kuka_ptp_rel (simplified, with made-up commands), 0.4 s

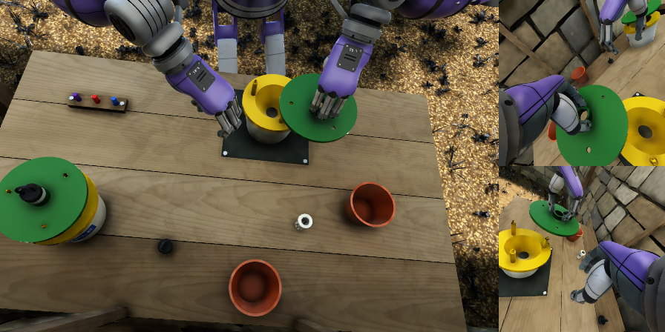R joints 165 69 -120 114 -67 57 172, 477 -214 239, 0 0 -100, 66 75 0, 48, tips 15 15 124, 21 79 125, 4 78 125, -13 79 122. L joints 137 35 -85 119 77 -75 56, 477 2 240, 1 0 -100, -86 51 0, 28, tips 15 -24 124, 21 -66 125, 4 -67 125, -12 -61 122. Torso joints 358. Base. Camera 781 -251 751, -34 15 -93, 19 98 9

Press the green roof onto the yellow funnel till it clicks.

R: PTP_REL {A1 -0.01, A2 -0.11, A3 0.02, A4 -0.08, A5 0.03, A6 0.00, A7 0.01}
R: GRIP(47.7)
L: PTP_REL {A1 0.92, A2 -4.58, A3 1.59, A4 8.30, A5 1.53, A6 1.61, A7 2.79}
L: GRIP(13.1)
